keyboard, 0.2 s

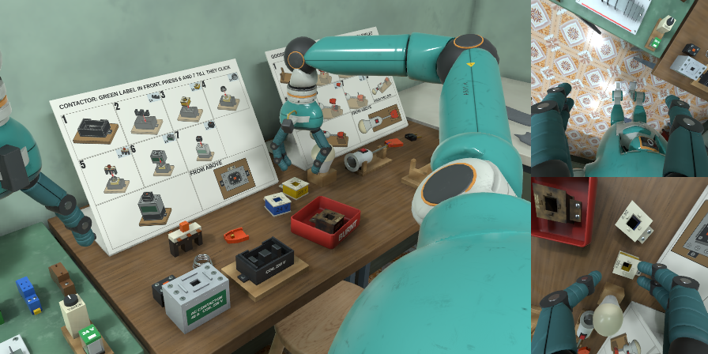R 69 476 923, 0 100 0, -92 0 38, 50, tips 0 -34 146, 12 33 147, -12 33 147. L -222 280 332, 0 100 0, 47 0 89, 126, tips 0 75 145, 12 -74 147, -12 -74 147. Base. Camera 557, -1 48 88, 100 1 0

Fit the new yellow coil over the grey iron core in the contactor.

R> a5 f4 w15 e12
